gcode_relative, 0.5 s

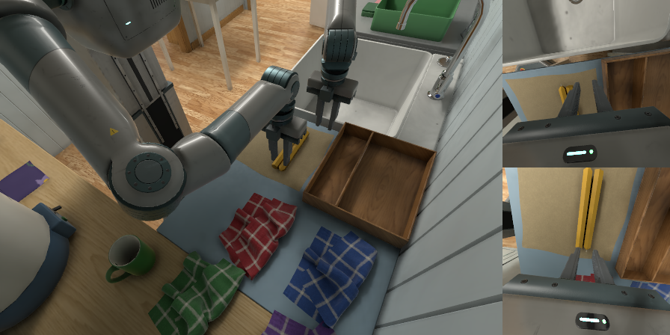R 492 -13 68, 0 0 -100, 100 -4 0, 30. L 555 179 68, 0 -1 -100, 100 -4 0, 30. Base. Camera 713 -423 669, -38 46 -81, 85 52 -11

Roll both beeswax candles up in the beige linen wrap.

T1 G91 G1 X45.4 Y5.2 Z-19.9
T2 G91 G1 X7.3 Y-12.7 Z-19.7
